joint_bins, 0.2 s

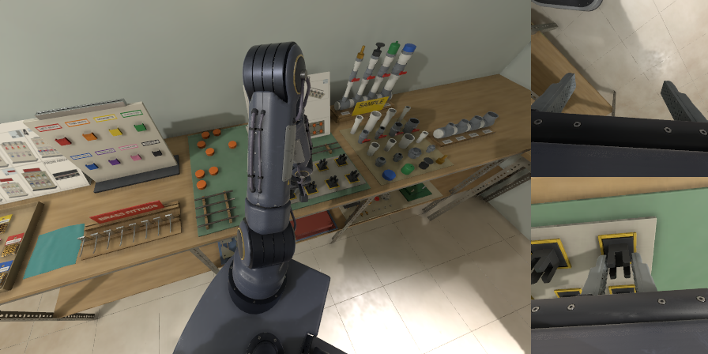R joints 50 18 -45 132 72 20 -109, 84 -496 52, 11 -13 -99, 75 66 0, 30. L joints 14 -5 -4 113 -21 67 -11, 315 363 263, 0 0 -100, 0 100 0, 110. Torso joints 521. Base. Head -66 54. Camera 1 -67 745, 24 -53 -81, -91 -41 0

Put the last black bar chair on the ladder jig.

128 128 128 128 128 128 128 101 128 128 128 128 128 128 128 255 128 128 128 128 128 128
